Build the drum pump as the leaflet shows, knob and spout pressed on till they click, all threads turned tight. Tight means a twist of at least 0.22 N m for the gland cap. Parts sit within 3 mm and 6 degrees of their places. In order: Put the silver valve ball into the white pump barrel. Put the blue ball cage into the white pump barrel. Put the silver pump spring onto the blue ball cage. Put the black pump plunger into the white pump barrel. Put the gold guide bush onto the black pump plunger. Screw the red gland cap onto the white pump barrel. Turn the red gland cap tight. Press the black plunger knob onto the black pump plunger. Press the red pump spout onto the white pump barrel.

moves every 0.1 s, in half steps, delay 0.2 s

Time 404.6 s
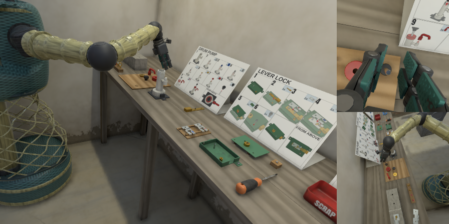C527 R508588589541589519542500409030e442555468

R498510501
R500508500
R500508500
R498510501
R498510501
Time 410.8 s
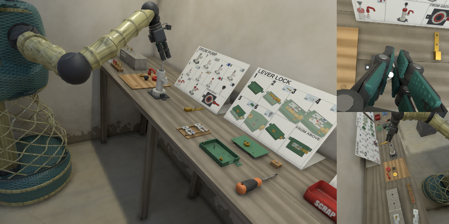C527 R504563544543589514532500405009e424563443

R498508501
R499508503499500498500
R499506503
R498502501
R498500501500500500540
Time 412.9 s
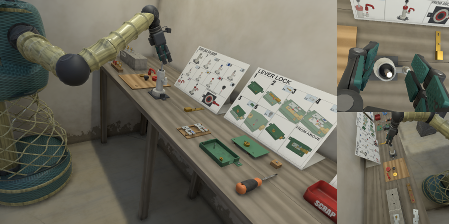C527 R504567544543589514532500405056e423564442

R488462521
R479462538500498500500
R469472560500496500500
R461486580500494500500
R458502589498492501500
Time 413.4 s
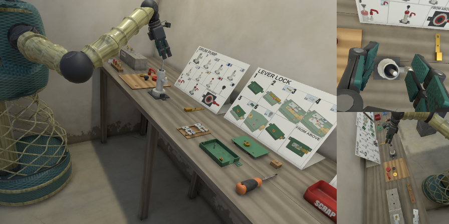C527 R502559549543589515532500405056e427559447

R454514593498490501500e528484535
R454526591500490500500
R457536588501490502500
R461542582501492502500
R464550577501492502500
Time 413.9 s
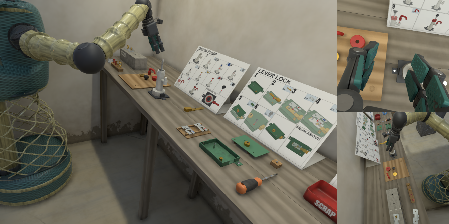C527 R490562574542589517540499408056e435553458

R465554574501490502500
R463556575501490502500
R463560575500490500500e526502540
R466568570500490500500
R472576562501490502500
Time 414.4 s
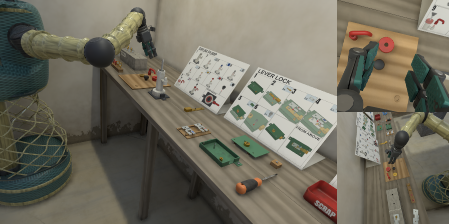C527 R481575593539590520547500411056e441550467

R476576554501492502500
R478574541500494500500
R483570531500494500500
R491560518
R495548510502498499500
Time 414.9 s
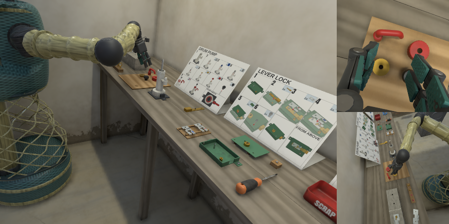C527 R473596610537590522553499415056e447552477

R497532505
R499518503
R498508501
hold
hold
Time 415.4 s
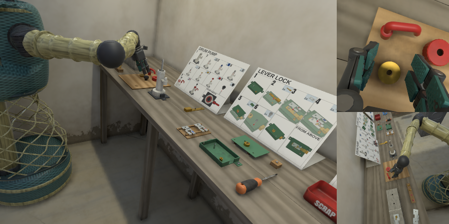C527 R472607612536590523555500416056e448554479

R500502500
R499504498
R499506498
R499508498
R499508498
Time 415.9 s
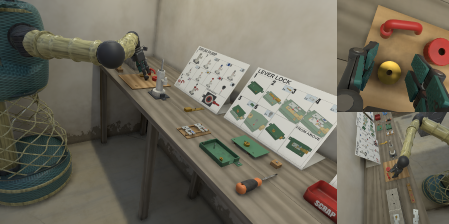C527 R472609612536590524555500416056e448555479

R497506499
R498506501
R498508501
R500506500e501508502
Re501508502
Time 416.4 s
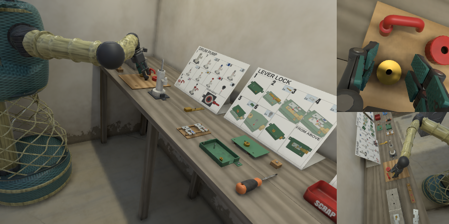C527 R472611612536590523555500416056e448555478

hold
hold
R498500501500500500478
hold
hold
hold
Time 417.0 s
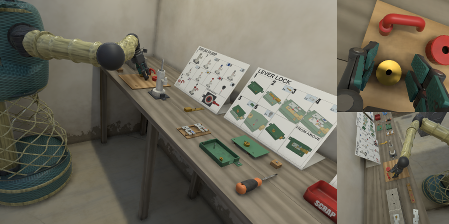C527 R472611612536590523555500416055e448556478

R498496501
R500484500
R501468497
R505448488500502500500
R511432475500504500500
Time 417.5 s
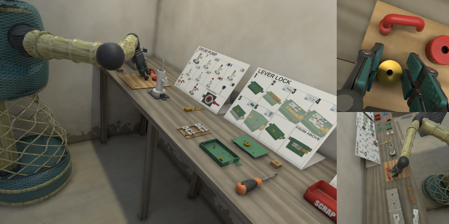C527 R472610611536590523555500416040e448556478

R519422460500506500500
R525418448500508500504
R530420438500510500500
R533424433498510501500
R533428428498510501500
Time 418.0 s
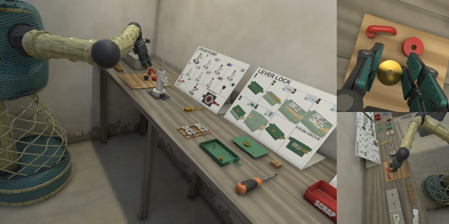C527 R476592603537590522551500414040e444553471

R535432426500510500500
R538436422500510500500
R539440420498510501500
R539444420498510501500
R539446418497512499500
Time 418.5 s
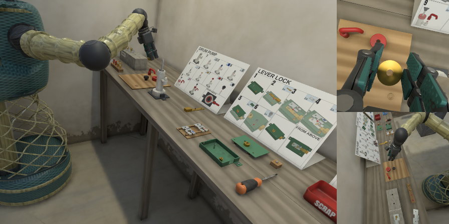C527 R486573583538590519543501410040e436553459

R540450416499512498500
R542456415499510498500
R539466420498508501500
R535476428498506501500
R529488440
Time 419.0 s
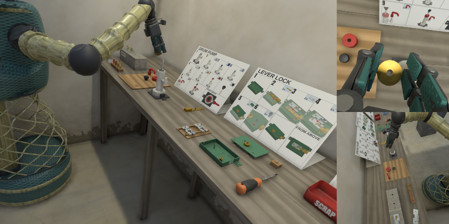C527 R497559559540590516535501406040e430556451

R521500455499504498500
R511510475
R505514490
hold
hold
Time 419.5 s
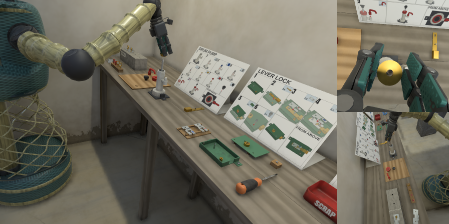C527 R504557545541590514531501405040e426560446

R495496504
hold
hold
hold
R497498503
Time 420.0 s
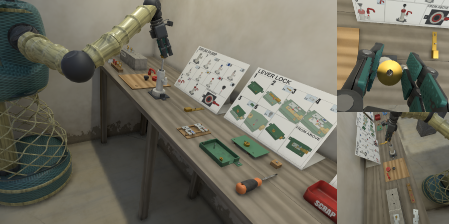C527 R505558544541590514531500405040e426560446

R497498503
R497498503
hold
hold
hold
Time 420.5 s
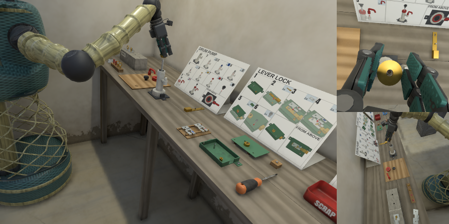C527 R504558545541590513531500405040e426560446

R501510496
R501518496
R501524496
R500530500
R497544503
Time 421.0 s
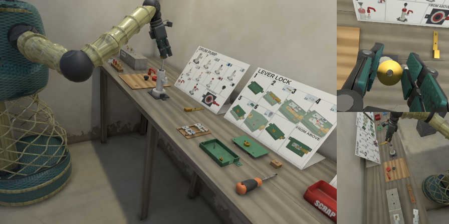C527 R504560544541590514531500405040e425561445

R495554504
R494548502
R494536502
R496526501
R499516503
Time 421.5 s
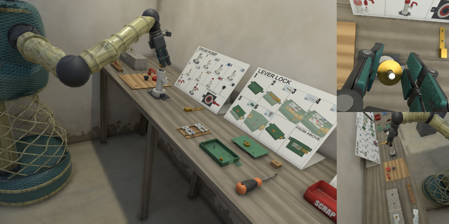C527 R504572544541590514531500405040e422565442

hold
R496500501500500500526
hold
hold
hold
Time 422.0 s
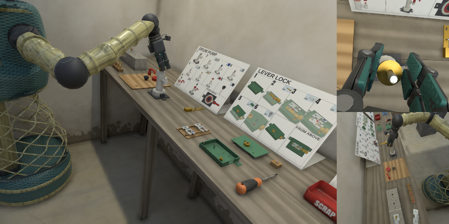C527 R504577544541590514531500405048e421566441

hold
hold
hold
R502500499
R502500499
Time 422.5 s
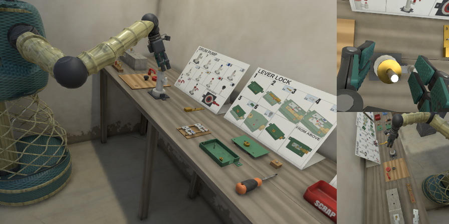C527 R504576544541590514531500405066e421566441

R501500497
hold
hold
hold
R497484505
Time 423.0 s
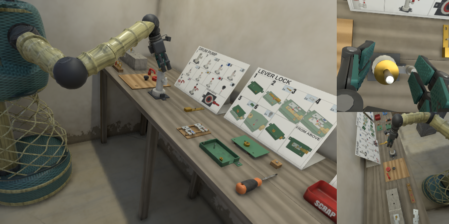C527 R505577543541590514531501405066e421566441

R497466505498498501500
R499450511497494503500
R503444522497490505500
R505454536498486507500
R509474548496484508500
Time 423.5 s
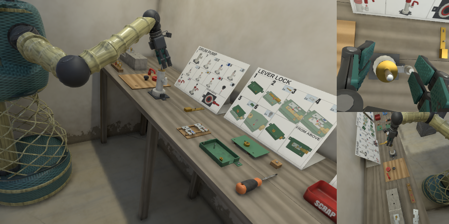C527 R505571544539591514533500406066e423564443

R510502564495480510500e538476545
R512528576494474513500e539480550
R512550582492470513500e541480556
R508558582490470514500e539484557
R503568579490468514500
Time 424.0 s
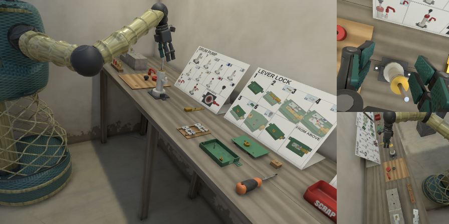C527 R508569561526595516552500415066e435555458

R501572575489468512500
R494572571489468510500
R487572571489468510500
R479570570487468511500
R472570568486470509500
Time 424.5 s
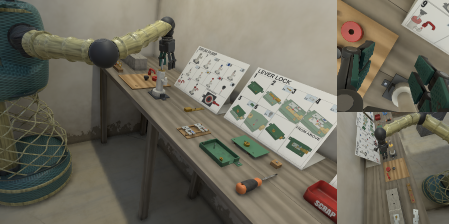C527 R508586580511599511574500432066e444552471

R463564560488474508500e526510555
R457552550489478506500e521512544
R457538537494486502500e511502526
R459524528498492501500e504498511
R470512516e501502504
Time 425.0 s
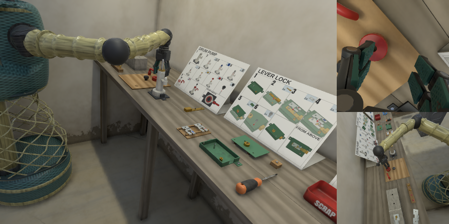C527 R500604597501600500589500454066e452553487

R480506509e500502500
R490502503e499500498
R496498501e499500498
Re500500500
hold
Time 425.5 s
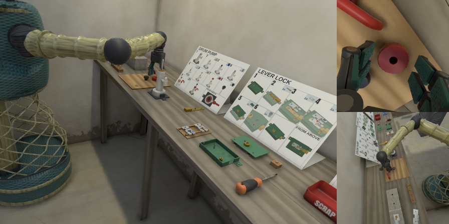C527 R493609601500600499591499458066e452553489

hold
hold
R499498503
R497498503
hold
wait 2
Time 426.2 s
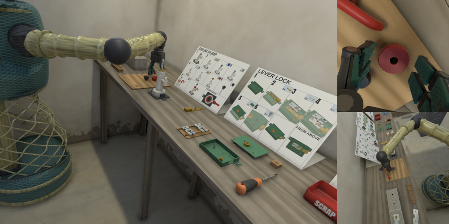C527 R493608602500600500591500458066e452553489

R500500500
R504504499
R504508499
R500508500
R498508501
R498508501
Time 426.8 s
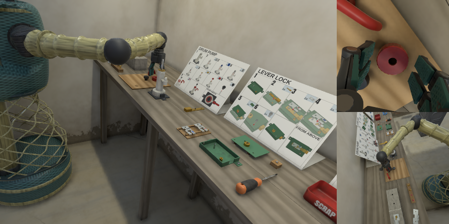C527 R494610602500600500591500458066e452553489

R500510500
R500510500
R498508501
R498508501
R498506501
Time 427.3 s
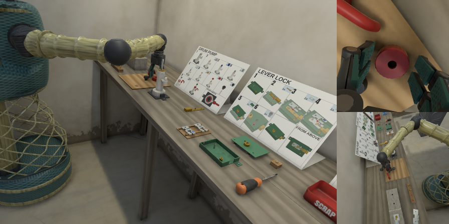C527 R494612601500600500591500458066e452554489

hold
hold
hold
R499500503500500500477
hold
hold
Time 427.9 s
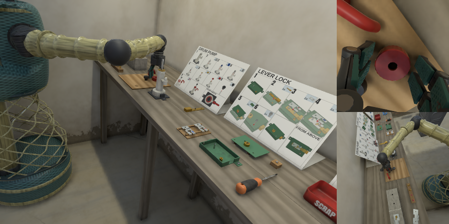C527 R494614602500600500591500458066e452554489

hold
hold
R500498500500500500492
R500490500
R497478499
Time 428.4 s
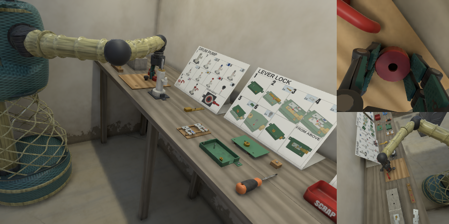C527 R494614602500600500591500458049e453554489

R499460496500496500500
R499442492500490500500
R501426485500482500500e494488489
R502420474500474500500
R503418465498468501500
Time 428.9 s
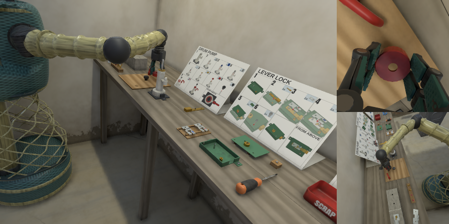C527 R494601600500600500594500465049e451551488

R505418456498466501500
R507422449498466501500
R507426443500466500500
R507432439500466500500
R508436434498466501500
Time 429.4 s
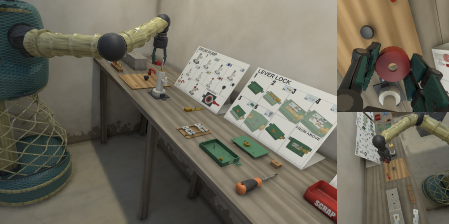C527 R496581588500600500600500493049e448548482

R507440430498466501500
R508444426498466501500
R511450423498466501500
R512456420498466501500
R510462421498468501500
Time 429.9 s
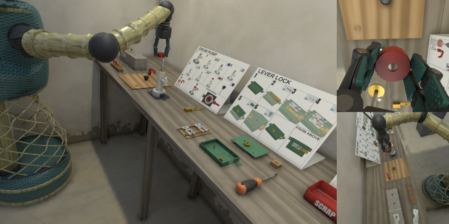C527 R498565569500600501596500526049e443547471

R508472422498472501500
R509486430498478501500
R508500441498488501500
R505514458500494500500
R501528479
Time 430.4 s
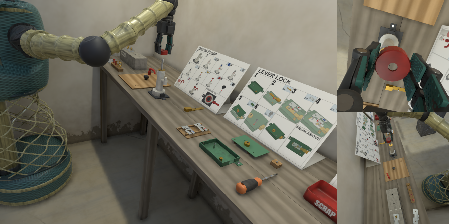C527 R501558548499600500586500550049e437550461

R498532494
R498524501
R497512503
hold
hold
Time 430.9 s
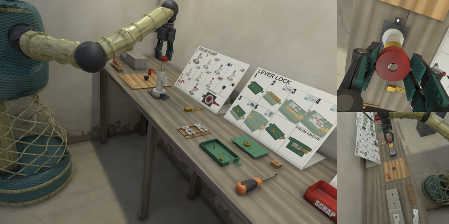C527 R502565543499600501586500552049e434553456

hold
hold
hold
R496498506
hold
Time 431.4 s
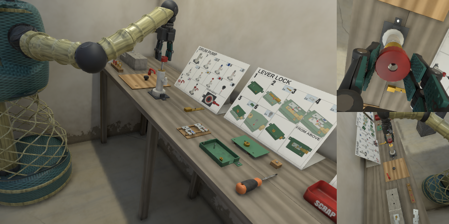C527 R502565543499600501586500552049e434553456

hold
hold
hold
R503508497
R504514494
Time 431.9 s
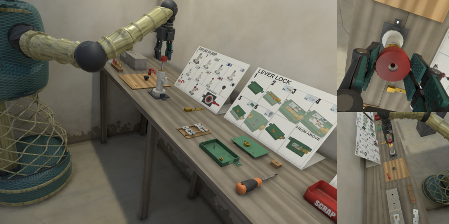C527 R501564544499600500586500552049e434553456

R503524495
R499530498
R498536501
R498538501
R497530503
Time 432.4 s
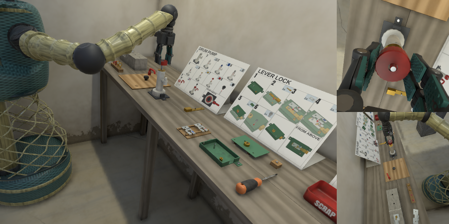C527 R502570543499600500586500552049e433555455

R497518503
R497506503499500498500
hold
hold
hold
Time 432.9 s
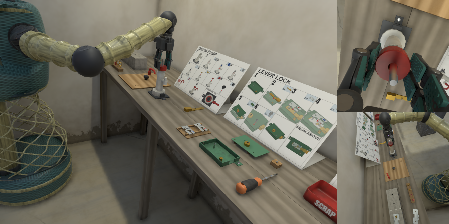C527 R502577543500600500586500552049e432557453

R497498503500498500500
R497502503500484500500
R496506506498470501500
R497506503497464499500
R498506501500462500500
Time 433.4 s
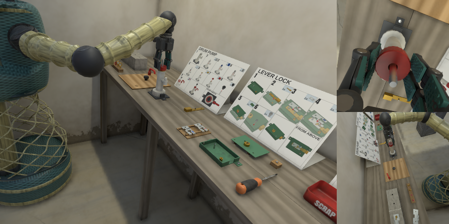C527 R501577543500600500581500559049e432557453

R499508498500462500500
R500508500500462500500
R500508500501462502500
R502508499501462502500
R502508499501462502500
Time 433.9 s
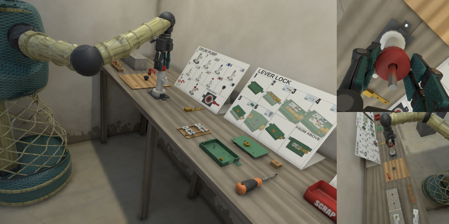C527 R501578544501600500551500586050e432557453

R501508502501462502500
R501508502500462500500
R502506499500462500500
R502506499501462502500
R500506500501462502500
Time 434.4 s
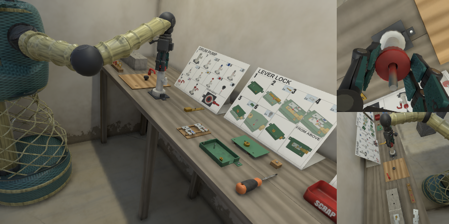C527 R501578544501600500521500598049e432557453

R500504500500462500500
R498498501500462500500
R497500503499462498500
R497502503499466498500
R499502503500480500500
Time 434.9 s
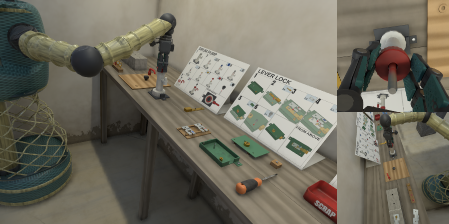C527 R502579543500600500480500598049e432557453

hold
hold
R499502503499528498500
R499502503499560498500
R499504503500582500500
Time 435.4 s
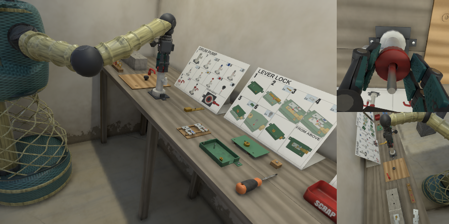C527 R502579543500600500474500597049e432557453

R498504501500594500500
R498504501500600500500
R499504503500604500500
R499504503500604500500
R499504503499602498500
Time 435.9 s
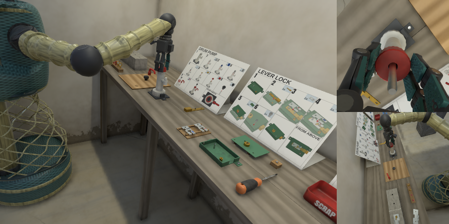C527 R501579543500600500554500584049e432557453

R499504503499602498500
R499504503500602500500
R499504503500602500500
R498504501500602500500
R498504501500602500500
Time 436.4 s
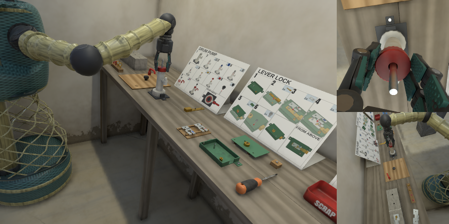C527 R502579543500600500600500503049e432556453

R499504503500604500500
R499504503500604500500
R499504503500602500500e503508501
R498506501500602500500
R496506501500602500500
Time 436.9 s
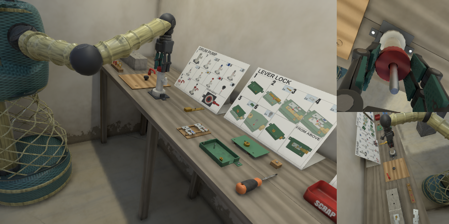C527 R502579544501600500559499419049e431556453

R497504503500602500500
R497504503502602499500
R497504503502604499500
R497504503502604499500
R497504503502602499500
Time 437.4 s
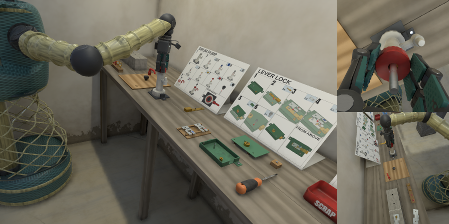C527 R502580543500600499468499405049e432557453

R497504503502600499500
R497502503502588499500
R497502503501570497500
R497502503501540497500
R497502503501514497500
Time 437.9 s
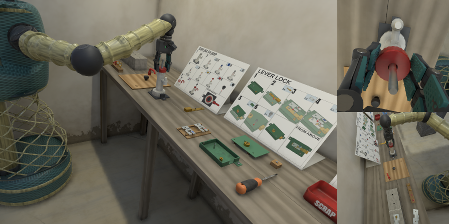C527 R502580543499600499406499465049e432556453

hold
hold
R499498503500500500500
R499498503500500500504
hold
hold
